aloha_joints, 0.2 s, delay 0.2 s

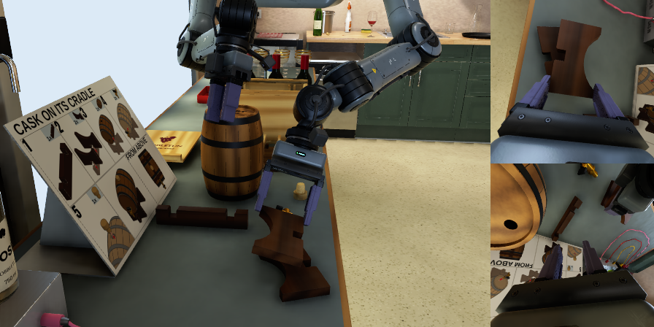R joints 34 -3 -44 86 26 -96 50, 587 13 221, 41 -2 -91, 50 84 20, 40. L joints 40 22 -46 66 -33 -44 -89, 681 175 79, 56 -9 -82, 22 -94 26, 80. Torso joints 570. Base. Camera 1410 370 464, -87 -32 -36, -35 94 0
[0.691, 0.392, -0.795, 1.148, -0.576, -0.763, -1.545, 0.85, 0.587, -0.061, -0.760, 1.495, 0.450, -1.681, 0.875, 0.43, 0.570, 0.000, 0.000, 0.000]

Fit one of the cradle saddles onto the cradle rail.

[0.690, 0.393, -0.797, 1.151, -0.573, -0.765, -1.546, 0.74, 0.587, -0.060, -0.760, 1.496, 0.451, -1.680, 0.875, 0.43, 0.570, -0.005, 0.015, 0.048]
